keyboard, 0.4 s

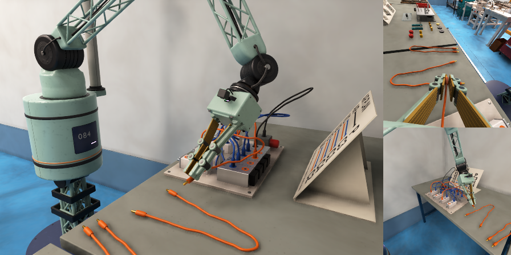R 9 315 667, -55 72 -41, -60 0 80, 11. Base. Camera 1208, 0 29 96, 100 0 0

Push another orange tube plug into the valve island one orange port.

> d63 r40 w8 i11 q10 l2 x11
